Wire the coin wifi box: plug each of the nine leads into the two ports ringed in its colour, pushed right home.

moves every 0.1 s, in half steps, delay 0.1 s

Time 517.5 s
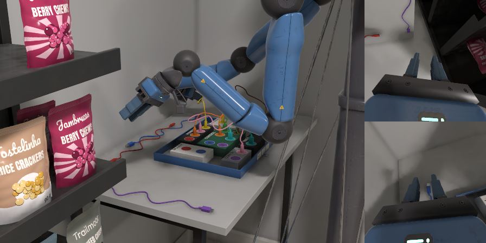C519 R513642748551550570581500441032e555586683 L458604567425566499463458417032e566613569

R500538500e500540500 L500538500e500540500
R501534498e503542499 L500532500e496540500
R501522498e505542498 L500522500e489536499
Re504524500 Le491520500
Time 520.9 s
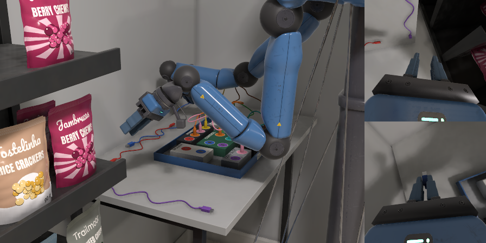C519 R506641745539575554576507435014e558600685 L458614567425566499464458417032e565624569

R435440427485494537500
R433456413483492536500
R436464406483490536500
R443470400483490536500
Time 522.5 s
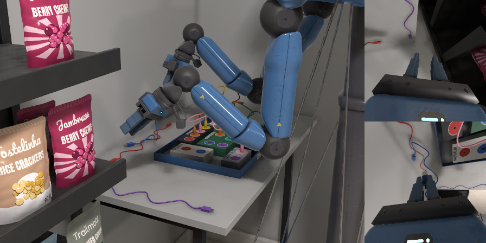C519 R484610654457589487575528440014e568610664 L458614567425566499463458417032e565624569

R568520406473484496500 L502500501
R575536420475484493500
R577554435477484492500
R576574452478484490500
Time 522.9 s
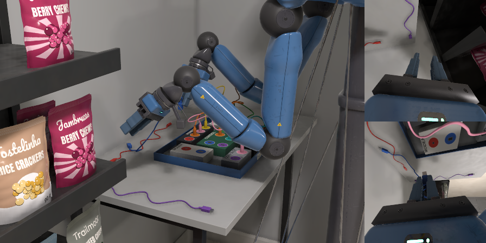C519 R499616634462585464583514446014e580617661 L458614567425566499463458417032e565624569

R570588469481486489500
R554592483485490491500
R534586494487494494500
R516568499493498497500
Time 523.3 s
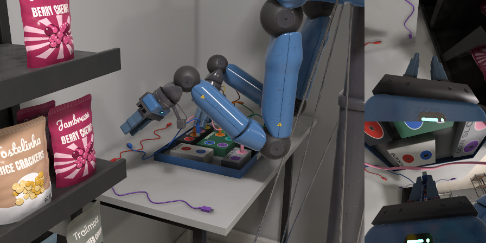C519 R513635628472582450588502453014e599622663 L458614568425566499463458417032e565624569

R505548498
R503526499
hold
hold
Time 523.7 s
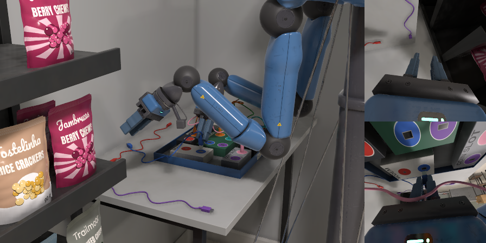C519 R514644627473581448588500453014e605623663 L458614568425566499463458417032e565624569

hold
hold
R498510499
R500520500
R500518500
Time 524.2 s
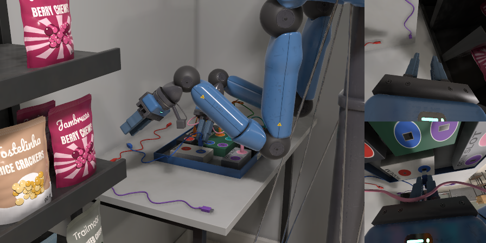C519 R514646627473581448588500453014e606623663 L458614568425566499463458417032e565624569

R499512502
R501512503503500499500
R501514503
R501512503
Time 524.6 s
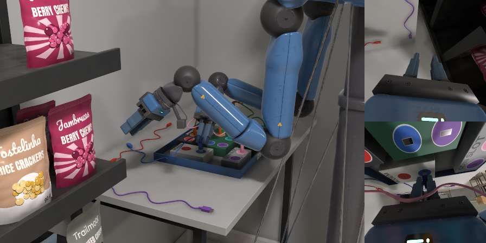C519 R514648627473581448588500453014e606623663 L458614567425566499464458417032e565624569

hold
hold
hold
R500516504
R502526505504500497500
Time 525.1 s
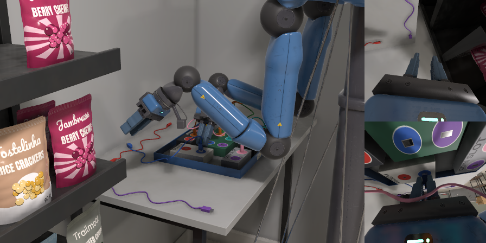C519 R514649627473581448588500453014e607623663 L458614567425566499464458417032e565624569

R502526505
R502522505
R502522505506500496500
hold
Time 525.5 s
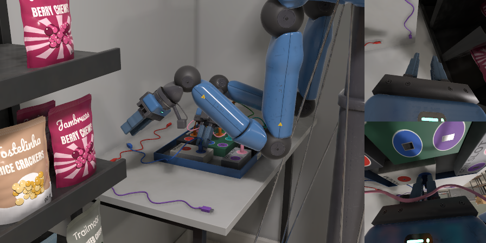C519 R514650627472580447589500454014e607623663 L458614567425566499464458417032e565624569

R502514505
R502506505504502495500
R501502503
R501498503504500497500
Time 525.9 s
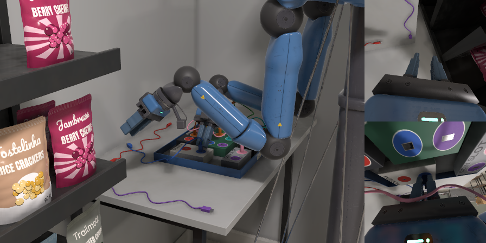C519 R514650627473581448588500453014e607624663 L458614567425566499463458417032e565624569

hold
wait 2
R499500502500500500514
hold
hold
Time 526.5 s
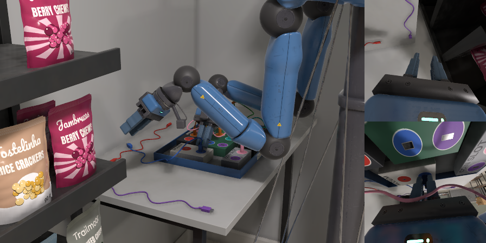C519 R514650627473581448589500454014e607623663 L458614567425566499463458417032e565624569

hold
R500496500503500499500 L499502502503500499500
R506482507506500496500 L499510515513496495500
R510466516510500494500 L498518532526490492500
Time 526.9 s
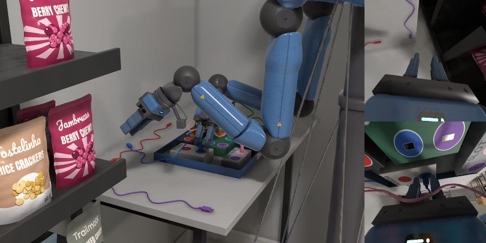C519 R514650628473582449588500453028e606623663 L458614568425566500463459417032e565624569

R517446526517502492500 L495526548538484489500
R524428533525504494500 L494530559546480486500
R535412534523508507500 L494530564548478483500
R540400532518514524500 L495528566550478479500
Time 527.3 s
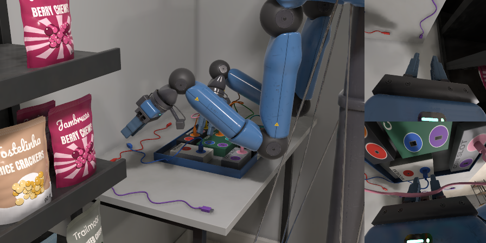C519 R518638633476589460588502452028e602623663 L457620578430571510472486405032e563624569

R520394527508518530500 L497526567550478479500
R492392523501520531504 L497526567550478479500
R459398527494520528500 L494526568550476479500
R439410540488522521500 L493526567549476476500
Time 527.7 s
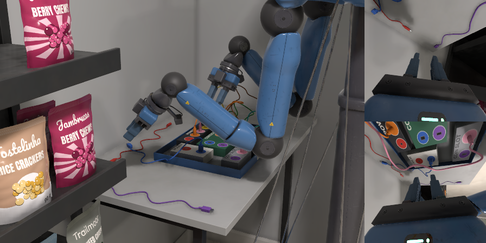C519 R522618639457585471580521444028e604623663 L456625591438574524487521403032e559624569

R445432569489528515500 L494524565547476476500
R465456598492534512500 L495522566548476474500
R486480615497536507500 L497520567546476473500
R501498620499538502500 L499518568544476472500
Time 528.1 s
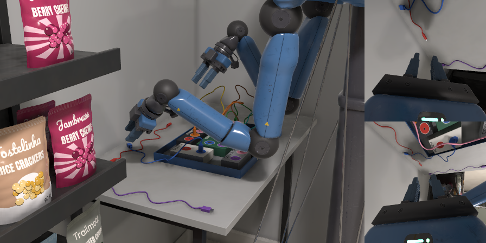C519 R511600654438575477561527425032e593621665 L454632608446573543515559420032e557623570

R511508622501538498500 L497516567544476472500
R518512621502538496500 L494516565545476470500
R526512618503538495500 L493516563543476469500
R531512616503538495500 L495516562543476469500
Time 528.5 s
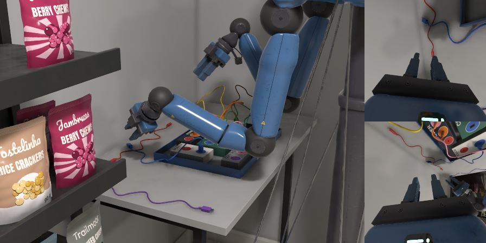C519 R513600681434575495537527411032e595621670 L453636623453567558543575449032e554623571

R540512616504538497500 L494514559543476469500
R548512613504538497500 L493512557542476467500
R555512610503538495500 L491510551540476466500
R558518607503538493500 L489510548539476465500
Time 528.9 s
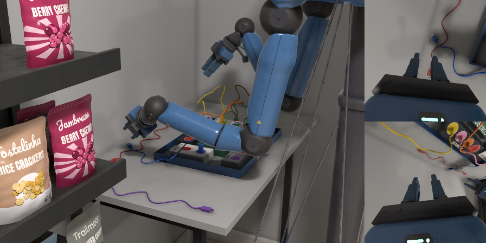C519 R521603707438577515511527404032e599622674 L452639637456557569568571485032e552623573

R562526602502538490500 L486512544538478462500
R566534600501538489500 L485514542537480460500
R570540595501536489500 L486518540535482459500
R572544591499536488500 L491522538534484456500
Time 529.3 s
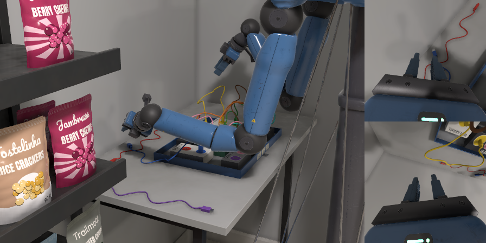C519 R535608730449580532485528405032e602622677 L449642647459548578586548516032e548622575

R570542586499534488500 L496526540533484458500
R565540577499530488500 L503532541529482463500
R555534561498524490500 L506530534523484471500
R541524544499518493500 L507524523516488479500
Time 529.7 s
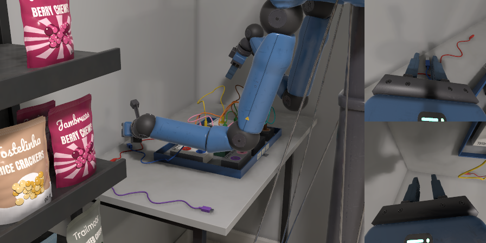C519 R550616749465584541464529411032e605622679 L448648656463540583593512536032e544621577

R521512521500510496500 L504514511510492489500
R506504505 L502504501
hold
hold
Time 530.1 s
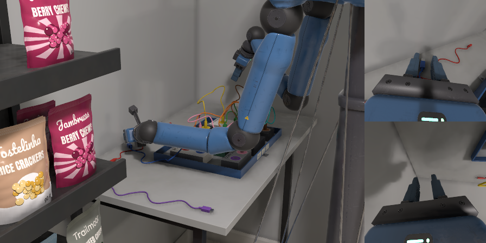C519 R555620755471586543457529414032e605622680 L448652659461537584591499542032e544621578

L501500498
L500500496500498500500
L500500496
hold
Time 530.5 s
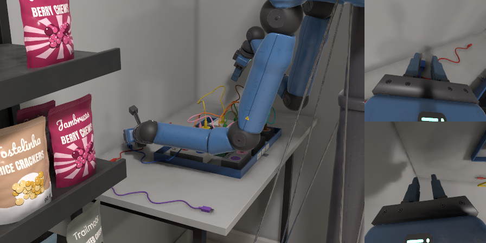C519 R555620755472585543458529414032e605622679 L448652659460537584590500543032e544621578

hold
L498508504
L497518505
L497526507
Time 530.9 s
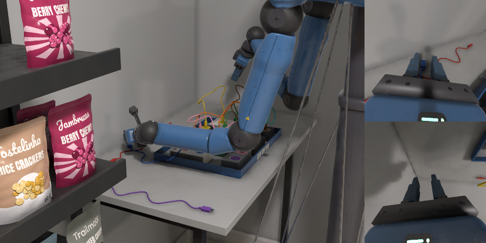C519 R555620755472585543458529414032e605622679 L448653659460537584590500543032e544621578

L496532509
L497528505
L499520502
L500512500
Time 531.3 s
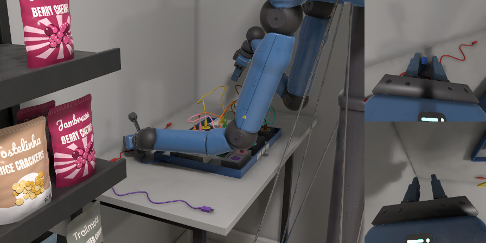C519 R555620755472586543458529414032e605622679 L447659660460537584590500543032e542620579

L500508500
hold
hold
hold
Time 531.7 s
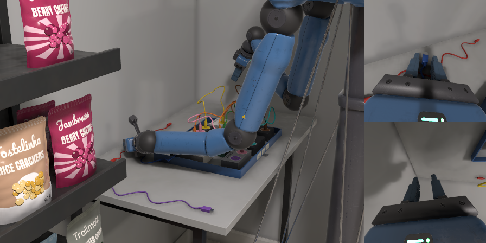C519 R555620755472585543458529414032e605622679 L447661660460537584590500543032e542620579

hold
L503502499499500502468
hold
L500502500
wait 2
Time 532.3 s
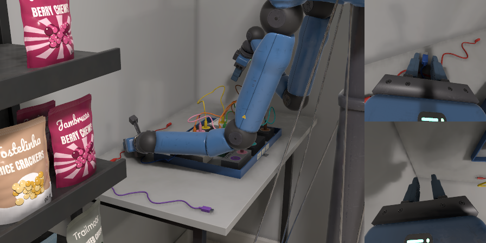C519 R555620755472585543458529414032e605622679 L447661660460537584590501543031e542620579

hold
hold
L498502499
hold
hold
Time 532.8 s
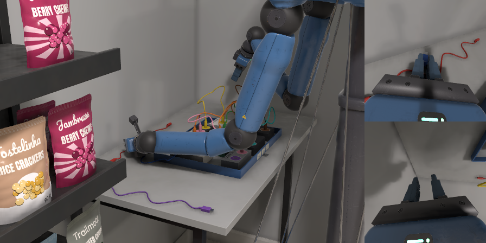C519 R555620755471585543458529414032e606622679 L448661660460537584590500543014e542620579

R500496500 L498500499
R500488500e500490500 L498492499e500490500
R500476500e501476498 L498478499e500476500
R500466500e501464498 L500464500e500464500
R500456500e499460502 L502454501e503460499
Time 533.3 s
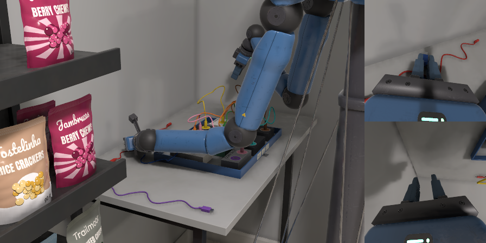C519 R555618755472586543458529414032e605619680 L447660660460537584590500543014e542618579

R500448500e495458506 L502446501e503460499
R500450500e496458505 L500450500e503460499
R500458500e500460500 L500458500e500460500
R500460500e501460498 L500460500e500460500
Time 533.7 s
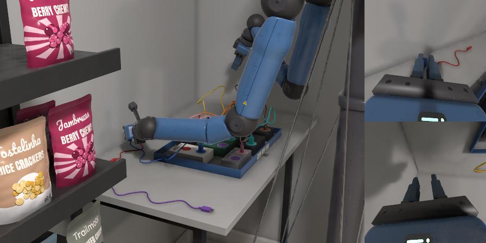C519 R555606755471585543458529414032e605610681 L448648660460537584590501543007e542609579

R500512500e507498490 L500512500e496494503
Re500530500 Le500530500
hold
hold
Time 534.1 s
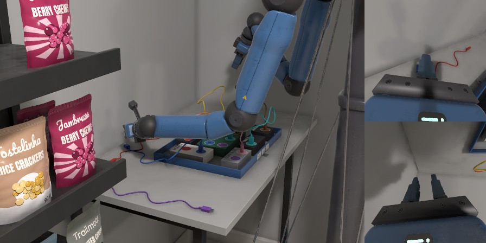C519 R555606755472586543458529414032e605609680 L448648660460537584590500543000e542607579

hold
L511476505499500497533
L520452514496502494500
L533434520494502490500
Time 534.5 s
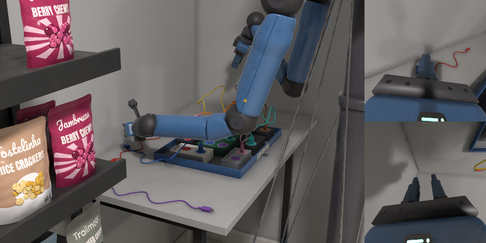C519 R555606756472585543458529414032e605609681 L448645661460538584590500543000e543608579

L543424522493500488500
L552420525492498485500
L560422528490496484500
L571438531490492489500
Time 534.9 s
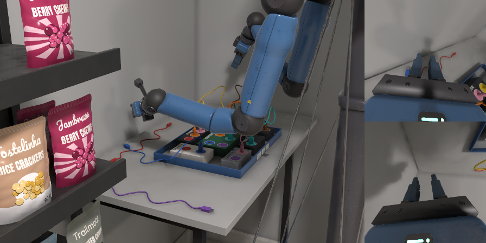C519 R555606756472585543458529414032e605609681 L457629666464546581590494543028e548609579

L579464535490490493500
L565516526487490499500
L542558515485490504500
L523566507489492506500
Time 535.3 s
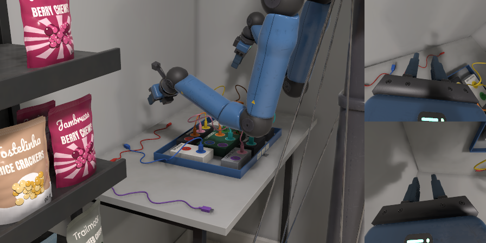C519 R555606755472585543458529414032e605609681 L473623672461555574586494550033e554610578

L510550502494496504500
L504528500496498503500
L503508499
hold
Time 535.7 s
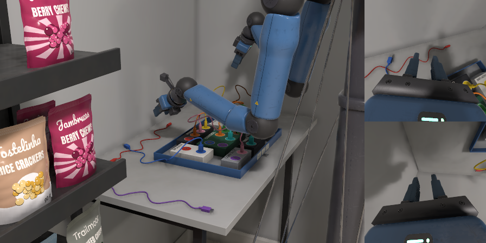C519 R555606755472586543458529414032e605609681 L476634673456558568584500554033e557611577

hold
hold
hold
L476510489
L453522478
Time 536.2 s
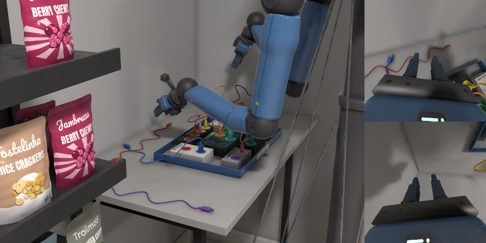C519 R555606755472585543458529414032e605609681 L476634673456558568584500554033e557611577

L432534466500498500500
L417544455
L411552449500498500500
L413558450498496499500
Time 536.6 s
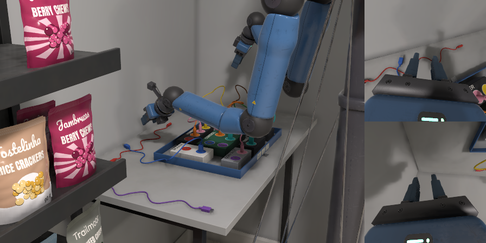C519 R555606755471585543458529414032e605609681 L465640667456558568584500555033e552610579

L429564467
L450566483500498500500
L473556496
L490542502
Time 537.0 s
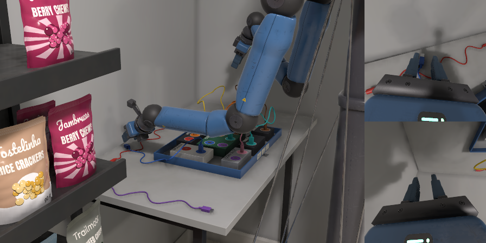C519 R555606755472585543458529414032e605609681 L446655659455559567583500556033e542608581

L499522502
hold
hold
hold
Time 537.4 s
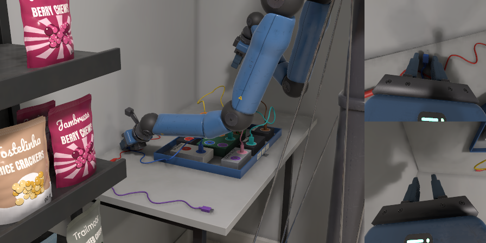C519 R555606756472585543458529414032e605609681 L445661659455559567583500556033e540607583

hold
L502504501500498500500
L504506500500496500467
hold
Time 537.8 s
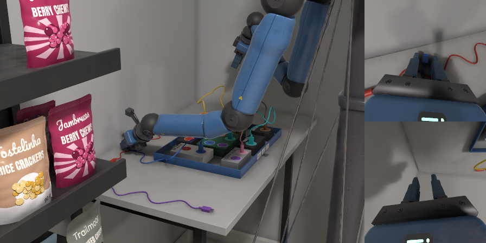C519 R555606755472585543458529414032e605609681 L445662659454559566582500557033e540607583

hold
hold
hold
hold
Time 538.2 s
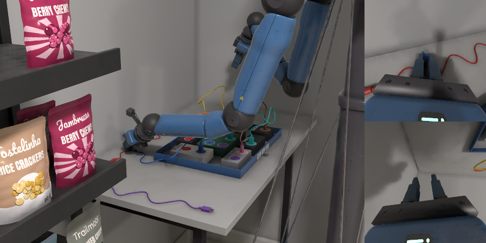C519 R555605755471585543458529414032e605609681 L445662659453559566582500558014e540607583

hold
hold
L500480500497502501500
L502458501495506506500
L505446503491518518500
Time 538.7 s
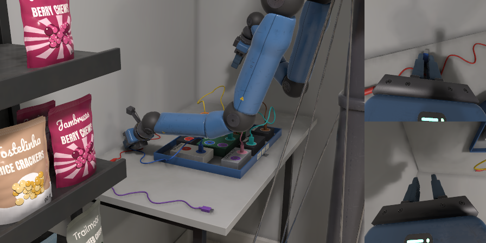C519 R555606755472586543458529414032e605609681 L446659659453559566582502557014e541607582

L511444501487530527500
L518436500484534534500
L524432496482536538500
L530434492481536540500
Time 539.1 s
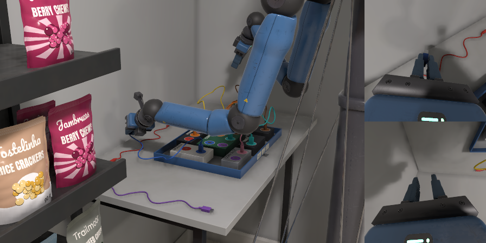C519 R555606755472585543458529414032e605609681 L449645659456556570590527536014e544608580

L538438489480536542500
L544444486480536542500
L547448485482534542500
L550452484482534542500
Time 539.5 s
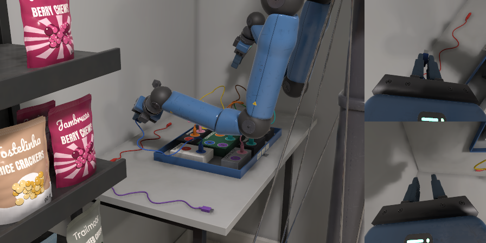C519 R555606756472585543458529414032e605609681 L458632656458553573581558505014e551610576

L554454483482534542500
L557454483482534542500
L559456483482534542500
L561458482482534542500
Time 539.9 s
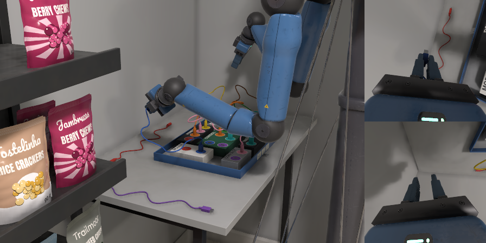C519 R555606755472585543458529414032e605609681 L470622652460550577556580477014e561611571

L561458482482534542500
L562460485483536541500
L564464486483536541500
L564468486483536541500
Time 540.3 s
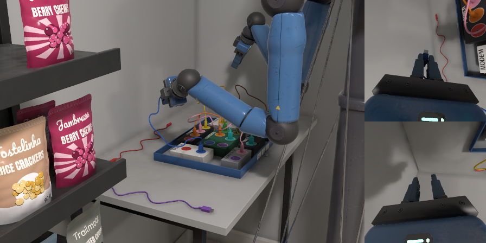C519 R555606755472585543458529414032e605609681 L484612648465548580519587455014e570611566

L564470486483538541500
L563476488484540539500
L562482491484540539500
L558492494483540536500
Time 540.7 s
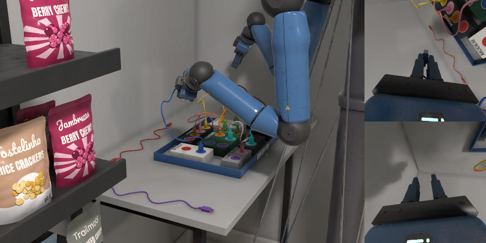C519 R555606755472585543458529414032e605609681 L498606645474549583477580445014e577610562

L553500496484542534500
L547508500484544534500
L540514504484544534500
L533522505485544533500
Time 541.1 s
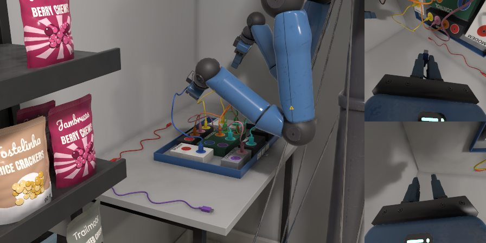C519 R555606755472585543458529414032e605609681 L509607644485553583444564448014e580610560

L527528504485544533500
L523534507486546531500
L521542508486548529500
L516546508486548529500
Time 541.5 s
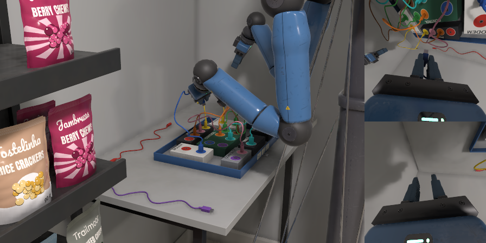C519 R555606755472585543458529414032e605609681 L516614646501562579412538471014e578610561

L514550507485548526500
L514554504485550526500
L510558502488550525500
L510558498489550524500
